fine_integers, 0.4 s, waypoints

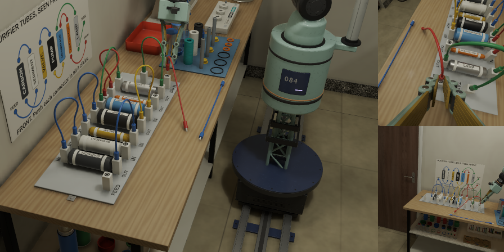R 391 -517 123, 48 5 -88, 11 -99 0, 13. Base. Camera 2062 -25 1075, -79 -18 -59, -26 96 5
39140,-51725,12290,-30154,-1681,-7753,1321,0,0,0

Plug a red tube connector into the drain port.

39251,-51722,12130,-30171,-1649,-7761,0,16,-5,0
